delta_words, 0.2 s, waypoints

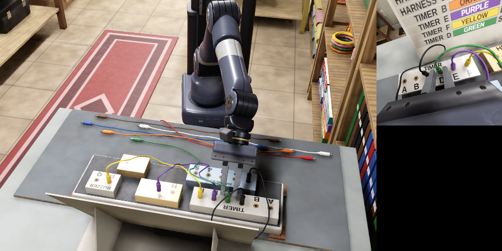R 109 806 706, -15 71 -69, -98 -1 20, 19. Base. Camera 1022, 0 64 77, 100 -1 0

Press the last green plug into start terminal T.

R right 5 up 26 away 21 B500500500
